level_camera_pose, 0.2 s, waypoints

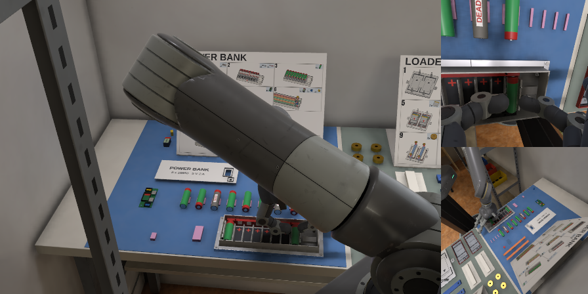R 130 828 842, 22 97 -4, 96 -23 -14, 13, tips 0 -20 158, 30 108 169, 0 16 160, -30 109 169. Base. Camera 860, -3 57 82, 100 5 0
R533707461522597496596477486013t500500500i500500500m500500500r500500500 B500500500

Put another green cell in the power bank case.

R518702469522597497597478487017t500498499i500513491m500502500r500513490 B499500500
